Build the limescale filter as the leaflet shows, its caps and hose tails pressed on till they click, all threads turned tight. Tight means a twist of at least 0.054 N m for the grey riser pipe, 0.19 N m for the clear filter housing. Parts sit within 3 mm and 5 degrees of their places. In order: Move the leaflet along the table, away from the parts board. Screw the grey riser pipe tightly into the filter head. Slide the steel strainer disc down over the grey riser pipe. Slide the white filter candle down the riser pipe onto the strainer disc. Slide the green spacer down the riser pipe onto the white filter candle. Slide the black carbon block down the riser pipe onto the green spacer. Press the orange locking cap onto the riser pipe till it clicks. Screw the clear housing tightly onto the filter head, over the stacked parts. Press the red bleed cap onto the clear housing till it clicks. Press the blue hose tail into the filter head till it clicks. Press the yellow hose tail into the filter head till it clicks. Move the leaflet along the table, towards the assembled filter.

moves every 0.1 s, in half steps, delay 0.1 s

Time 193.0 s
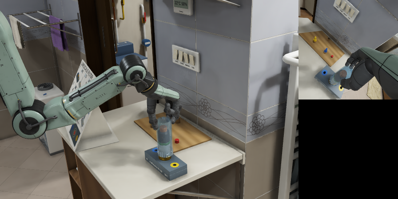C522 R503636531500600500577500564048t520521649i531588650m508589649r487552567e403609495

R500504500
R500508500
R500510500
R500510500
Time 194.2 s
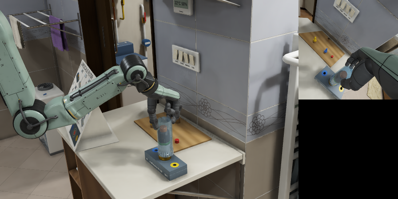C522 R503637532500600500577500564048t520521649i531588650m508589649r487552567e403609495

hold
R500504500
R500508500
R500510500
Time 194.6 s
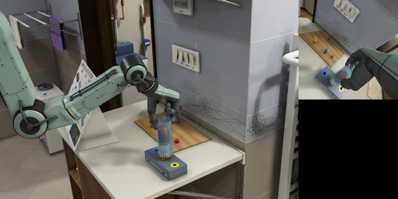C522 R503637532500600500577500564048t520521649i531588650m508589649r487552567e403609495

R500510500
hold
hold
R500502500
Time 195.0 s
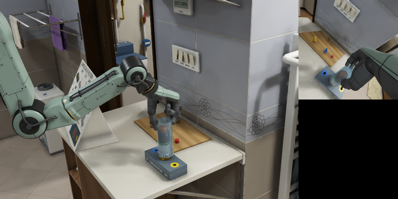C522 R503637532501600500577499564048t520521649i531588650m508589649r487552567e403609495

R498494499
R497494498
R495494497
R495496497
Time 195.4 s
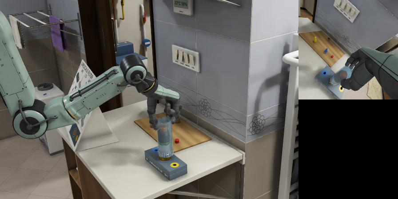C522 R503637532500600500577500564048t520521649i531588650m508589649r487552567e403609495

hold
hold
hold
hold
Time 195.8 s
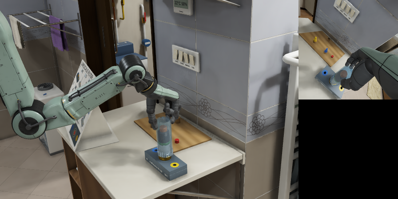C522 R502636532500600500577500564048t520521649i531588650m508589649r487552567e402609495

R500504500
R498508499
R498510499
R500508500
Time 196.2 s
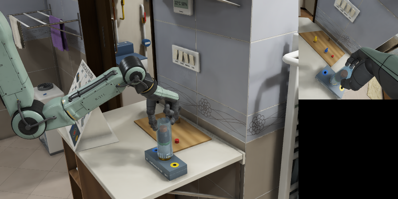C522 R502637531501600500577500564048t519521649i531588650m508589649r487552567e402609495

R499508502
R499508502t502518497i499493499
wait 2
R497500501
R498494499
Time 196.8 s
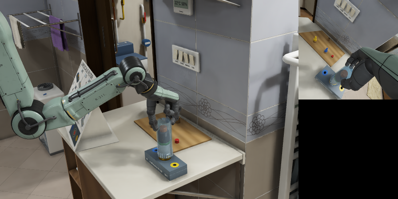C522 R502637532501600500577499564048t519521649i531588650m508589649r487552567e402609495

R503494499
R508494498
R506496499
hold
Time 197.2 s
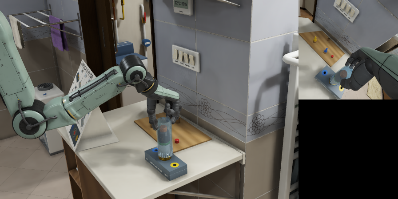C522 R503637531500600500577500564048t520521649i531588650m508589649r487552567e403609495

hold
R501502498
R501508498
R500510500
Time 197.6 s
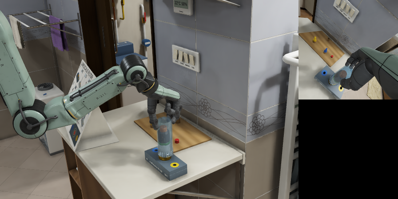C522 R503637531500600500577500564048t521521649i531588650m508589649r487552567e403609495

R500510500
hold
hold
R500500500
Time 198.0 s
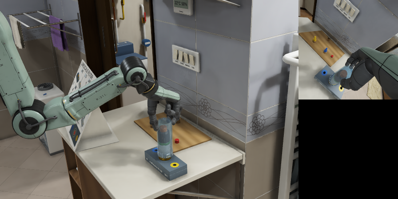C522 R503637531501600500577499564048t521521649i531588650m508589649r487552567e403609495

R500494500
R498494503
R496492507
hold
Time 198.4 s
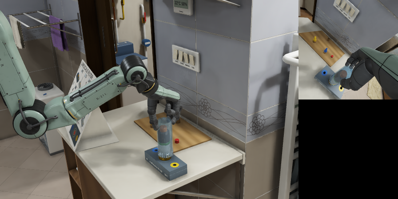C522 R503637532500600500577500564048t521521649i531588650m508589649r487552567e403609495

hold
hold
hold
hold
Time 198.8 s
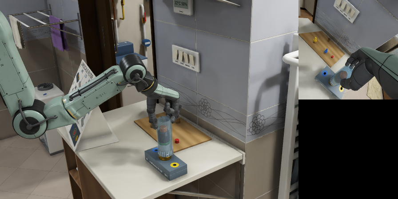C522 R503636532500600500577500564048t521521649i531588650m508589649r487552567e403609495

R500504500
R500508500
R500510500
R500510500
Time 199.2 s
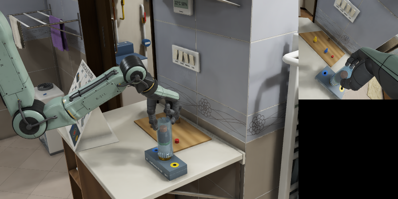C522 R503637532500600500577500564048t521521649i531588650m508589649r487552567e403609495

hold
hold
R497500501
R498494499
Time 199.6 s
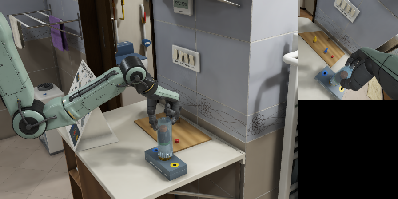C522 R503637532501600500577499564048t520521649i531588650m508589649r487552567e403609495

R499494494
R498494492
R499496494t500517497m499490497
hold
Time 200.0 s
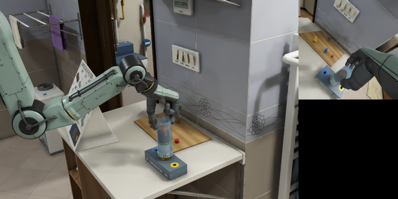C522 R502636531500600500577500564048t520521649i531588650m508589649r487552567e402609495

hold
hold
R500504500
R498508499
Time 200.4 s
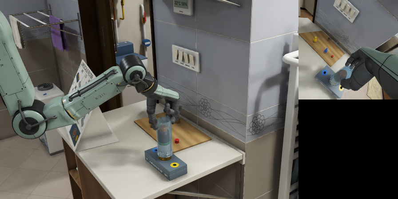C522 R503636531500600500577500564048t520521649i531588650m508589649r487552567e403609495

R498510499
R500508500
R500508500
hold
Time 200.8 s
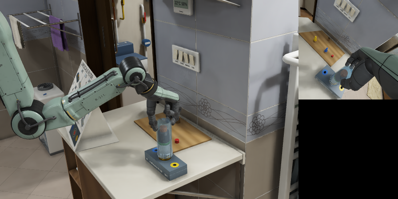C522 R503638531501600500577499564048t520521649i531588650m508589649r487552567e402609495

hold
R500500500
R500492500
R503492502
R507494504
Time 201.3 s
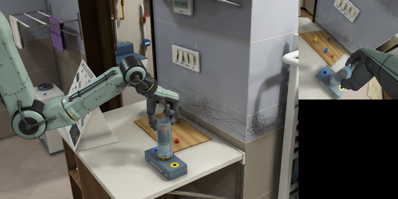C522 R503637531500600500577500564048t520521649i531588650m508589649r487552567e402609495

R505496503t499518497
hold
R502498501
hold
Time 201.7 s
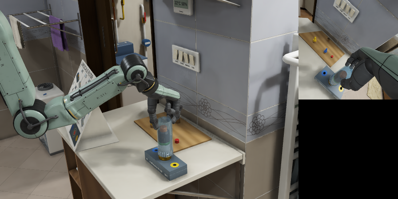C522 R503636532500600500577500564048t520521649i531588650m508589649r487552567e404609495

hold
R498500499
R494502498
hold
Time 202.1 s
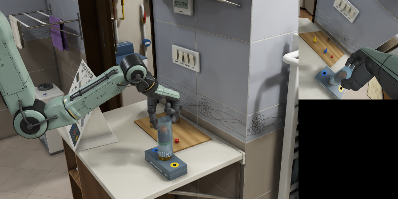C522 R503636532500600500577500564048t519521649i531588650m508589649r487552567e403609495

R497500501
hold
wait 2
R498494499
R500490500
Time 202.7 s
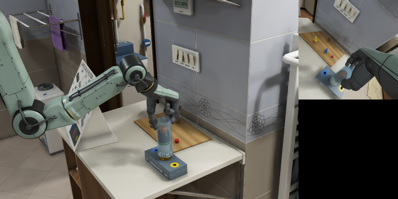C522 R503637532500600500577500564048t519521649i531588650m508589649r487552567e403609495

R501490503
R499492504
R499494504
hold
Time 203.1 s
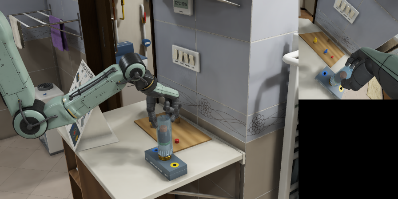C522 R502635532500600500577500564048t519521649i531588650m508589649r487552567e403609495

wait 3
Rt501518497
hold
hold
R497502498
R494502498
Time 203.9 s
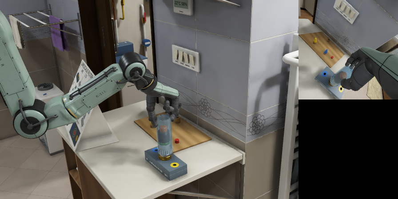C522 R502634533500600500577500564048t519521649i531588650m508589649r487552567e403609495

R496502499
hold
hold
hold
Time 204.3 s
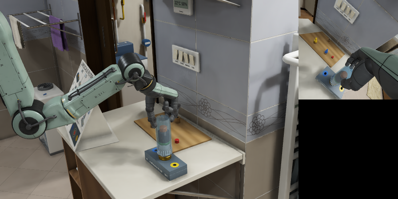C522 R502635532500600500577500564048t519521649i531588650m508589649r487552567e402609495

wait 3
R500504500
R497508501
R497510501t502518497
R500510500
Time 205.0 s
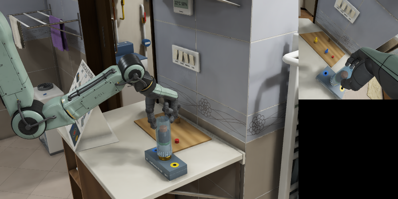C522 R501636532500600500577500564048t519521649i531588650m508589649r487552567e402609495

R500510500
R500510500
R500506500
hold
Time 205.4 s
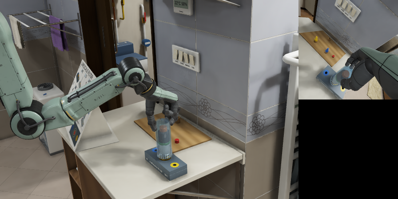C522 R502638532501600500577499564048t520522649i531588650m507590649r487552567e401609495

hold
R501502498
R504502498500506500500
R504502498500528500500
R503502499500552500500
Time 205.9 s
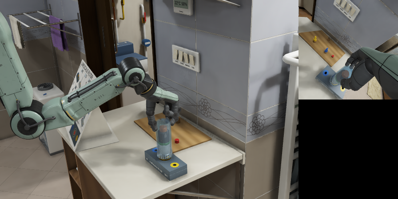C522 R502638532500600500578500562048t520521649i531588650m508589649r487552567e401609495

R503502499500562500500
R503502499500564500500
R503502499500566500500
R503502499498566499500
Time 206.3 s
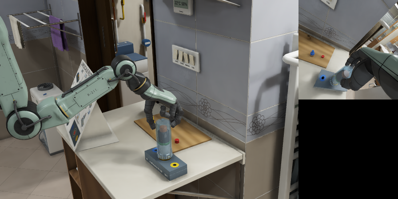C522 R502639532500600501598500518048t520521649i531588650m508589649r487552567e397610496

R503502499498566499500
R503502499500568500500
R503502499500570500500
R501502498499574502500
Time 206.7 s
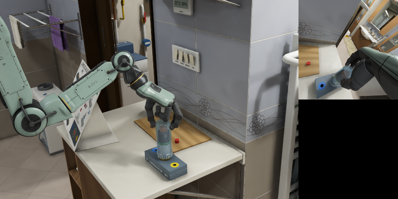C522 R503639532500600501595500467048t520521649i531588650m508589649r487552567e399609499

R501502498499578502500
R501502498499584502500
R501502498499588502500t499518497
R500502500499564502500
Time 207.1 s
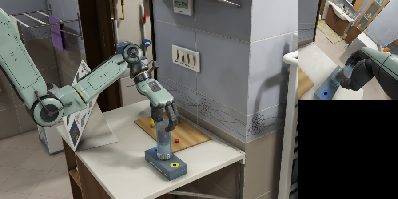C522 R503639532500600501558500419048t520521649i531588650m508589649r487552567e410606508

R500502500499526502500
hold
R498500499500500500500
hold
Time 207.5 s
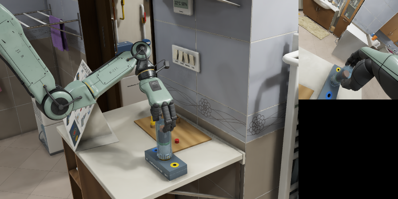C522 R503639532500600500540500408048t519521649i531588650m508589649r487552567e417603513

R500502500t501516498i499493499m500491498
Rt500507499i500497500m500496499
R500502500500496500500t500499500i500501500m500499500
Rm500501500
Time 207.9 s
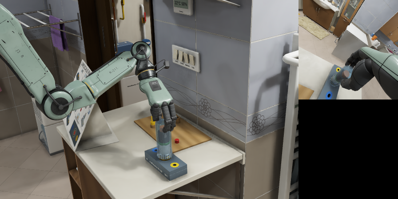C522 R503639532500600500540500409049t519521649i531588650m508590649r487552567e417603513

R500502500500494500500i500501500
R500502500500470500500t499500500i500501500m500501500
R500502500502434501500t500499500i500502500m500502500
R498500499500418500500t500495500i500506500m500506500r500499502
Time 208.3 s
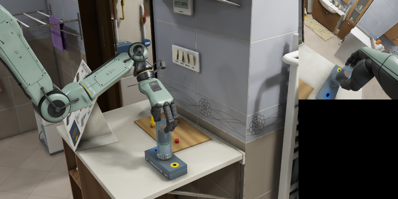C522 R503639532500600500550500413052t520519649i531590650m508591649r487552567e414604511

R497498498501418498500t500495500i500506500m500507500r500498506
R498498499501420498500t500497500m500504501r500499506
R502498501501426498500m500500501r500499507
R502500501501430498500t500501500r500499506
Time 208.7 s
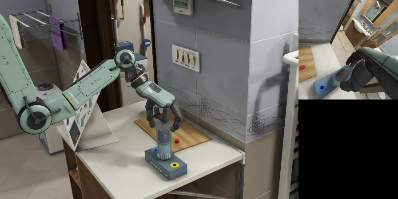C522 R502639532499600500593501464063t519515649i531596650m508598650r487550573e402609501

R500500500501432498500r500498505
R500498500501434498500
R500498500501434498500
R500500500503434499500r500500501
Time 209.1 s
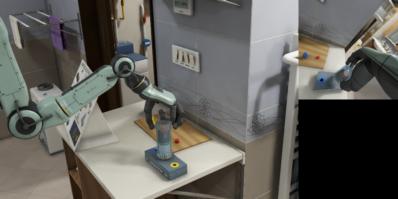C522 R503639532500600499599501514062t519515649i531596650m508596650r487548579e397610497

R500500500503434499500
R502498501501436498500
R500498500500436500500
R500500500500432500500
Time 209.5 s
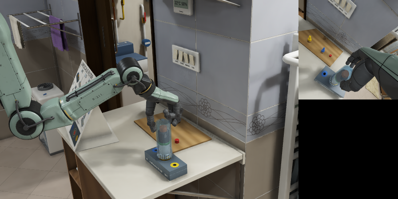C522 R502639532500600500580500560062t519515649i531596650m508596650r487549580e400609495

R501500498502428501500
R501500498502424501500
R500500500500420500500
R500500500499416502500
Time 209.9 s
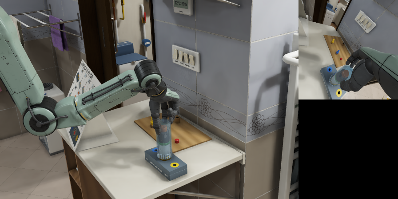C522 R502639532501600500536499593062t519515649i531596650m508596650r487549580e412607495

R500498500499410502500
R502498501499408502500
R500498500499432502500
R500498500
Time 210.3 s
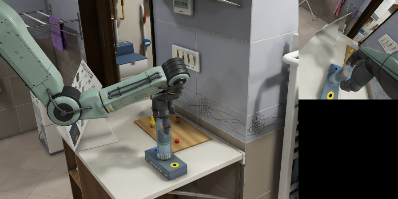C522 R503639532501600501472500596062t519515649i531596650m508596650r487549580e430600496

hold
R497498501499500502500
hold
Rt500501500i500499500m500499500
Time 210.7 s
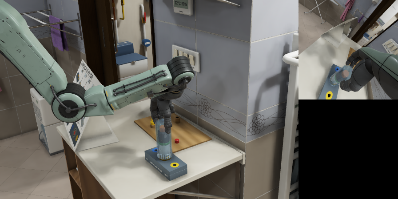C522 R502639532500600500466500594062t519515649i531596650m508596650r487549580e434598497

Rt500504500i500496500m500495500
R500502500500502500500t500505500i500495500m500494500
R500500500500504500500t500505500i500495500m500495500
Rt500499500i500494500m500494500
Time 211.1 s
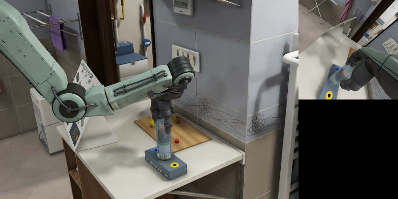C522 R502639532500600500467500594054t519519649i531592650m508591650r487549580e434598497

R500500500500502500500t500499500i500494500m501494500
R500500500500504500500t500501500i500499500m501499500
Rt501509499i499497499m500497498r500500498
R499500497500504500500t501516498i499494499m499494498r500500496
